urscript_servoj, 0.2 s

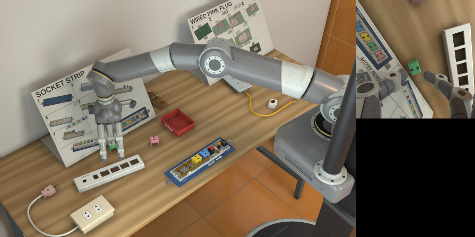R joints -37 73 13 41 -35 80 -131, 629 496 73, -2 0 -100, -89 45 1, 30, tips 0 -28 176, 30 124 157, 0 25 178, -30 124 157. Torso joints 811. Base. Camera -527 1008 1318, 60 -42 -68, -58 -82 0
servoj([-0.6376, 1.2822, 0.2187, 0.7099, -0.6152, 1.3938, -2.2811])
rq_move(205)
set_thumb([0.000, -0.028, 0.176])
set_index([0.030, 0.124, 0.157])
set_middle([0.000, 0.025, 0.178])
set_ring([-0.030, 0.124, 0.157])
set_torso([0.811])
set_base([0.000, 0.000, 0.0000])

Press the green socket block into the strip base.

servoj([-0.6369, 1.2870, 0.2199, 0.7152, -0.6130, 1.3704, -2.2725])
rq_move(204)
set_thumb([0.000, -0.028, 0.175])
set_index([0.030, 0.124, 0.156])
set_middle([0.000, 0.026, 0.178])
set_ring([-0.030, 0.125, 0.157])
set_base([0.000, 0.000, 0.0001])
